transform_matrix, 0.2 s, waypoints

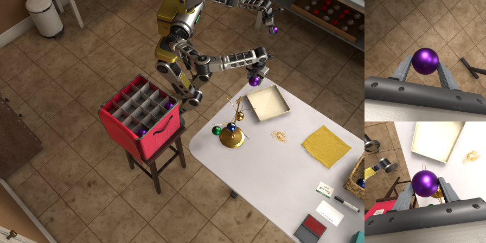R 538 -272 1049, 0 0 -100, 94 -33 0, 59. L 540 339 852, 39 9 -92, 23 -97 0, 59. Base. Camera 596 -1442 2569, -20 45 -87, 94 35 -3
right matrix: 0.331 0.944 0.001 0.538 0.944 -0.331 -0.001 -0.272 -0.001 0.001 -1.000 1.049; gripper: 0.059
left matrix: 0.894 0.226 0.387 0.540 0.207 -0.974 0.091 0.339 0.398 -0.002 -0.917 0.852; gripper: 0.059
base: 0.000 0.000 0.000

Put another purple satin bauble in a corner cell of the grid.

right matrix: 0.340 0.940 0.009 0.538 0.940 -0.340 0.002 -0.271 0.005 0.008 -1.000 1.050; gripper: 0.056
left matrix: 0.893 0.218 0.393 0.540 0.201 -0.976 0.083 0.339 0.402 0.005 -0.916 0.852; gripper: 0.056
base: -0.037 -0.001 0.022
